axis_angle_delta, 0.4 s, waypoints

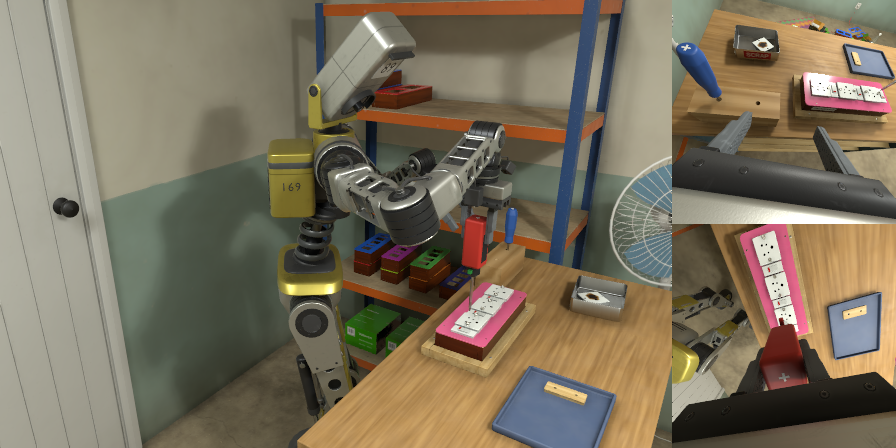R 321 -304 274, 0 1 -100, 74 -67 -1, 42. L 394 26 176, 46 -55 -69, -75 -66 3, 86. Base. Camera -46 -1368 715, 6 93 -36, 100 -7 -1

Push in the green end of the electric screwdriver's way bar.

right position: -1.1 -1.9 -0.6; rotation: -0.13 0.11 0.99 3.0; gripper: 3.2
left position: 0.3 4.2 -1.2; rotation: 0.67 0.47 0.57 9.6
base: 0.0 0.0 0.0
